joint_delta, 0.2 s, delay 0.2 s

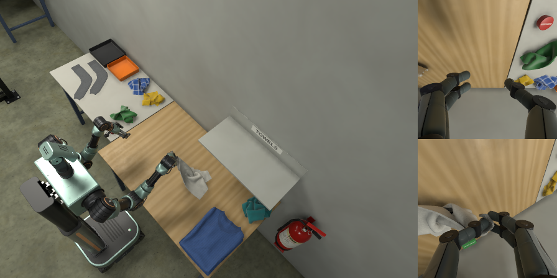R joints 26 -5 101 13 -99 -65, 615 -140 204, 45 30 -84, 21 88 43, 0, tips 0 -6 141, 12 8 145, -12 9 145. L joints 10 -2 135 2 -113 -95, 489 221 241, 52 -6 -85, 11 99 0, 60, tips 0 39 145, 12 -38 147, -12 -38 147. Torso joints 761. Base. Camera 61 -795 1944, 41 30 -86, 71 -69 10

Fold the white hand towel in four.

R529508536548492642500t500523485i500479489m500479489 L500500500500500500501t500500500i500500500m500500500 B500500500
